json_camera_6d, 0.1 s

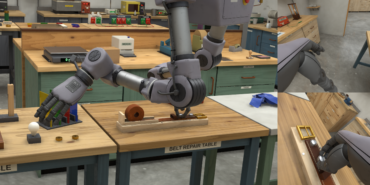R 204 102 2080, -6 96 26, 86 18 -47, 16, tips 15 29 125, 22 61 126, 5 59 125, -12 43 56, -28 40 51. L -280 62 1387, -48 76 43, 44 -21 87, 96, tips 15 12 123, 26 -105 124, 5 -106 125, -16 -106 122, -40 -102 103. Base. Camera 682, 6 -96 -26
{"right": {"position": [0.204, 0.102, 2.080], "rotation": [0.501, -0.199, 0.842, 0.864, 0.178, -0.471], "gripper": 0.016, "thumb": [0.015, 0.029, 0.125], "index": [0.022, 0.061, 0.126], "middle": [0.005, 0.059, 0.125], "ring": [-0.012, 0.043, 0.056], "little": [-0.028, 0.040, 0.051]}, "left": {"position": [-0.280, 0.062, 1.387], "rotation": [-0.753, -0.613, 0.240, 0.445, -0.206, 0.872], "gripper": 0.096, "thumb": [0.015, 0.012, 0.123], "index": [0.026, -0.105, 0.124], "middle": [0.005, -0.106, 0.125], "ring": [-0.016, -0.106, 0.122], "little": [-0.040, -0.102, 0.103]}, "base": [0.000, 0.000, 0.000]}

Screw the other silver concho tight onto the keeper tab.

{"right": {"position": [0.204, 0.101, 2.079], "rotation": [0.499, -0.196, 0.844, 0.865, 0.176, -0.470], "gripper": 0.015, "thumb": [0.016, 0.028, 0.125], "index": [0.022, 0.061, 0.126], "middle": [0.005, 0.059, 0.126], "ring": [-0.012, 0.043, 0.056], "little": [-0.028, 0.040, 0.051]}, "left": {"position": [-0.279, 0.062, 1.387], "rotation": [-0.753, -0.613, 0.240, 0.445, -0.206, 0.872], "gripper": 0.096, "thumb": [0.015, 0.012, 0.123], "index": [0.026, -0.105, 0.124], "middle": [0.005, -0.106, 0.125], "ring": [-0.016, -0.106, 0.122], "little": [-0.040, -0.102, 0.103]}, "base": [0.000, 0.000, 0.000]}
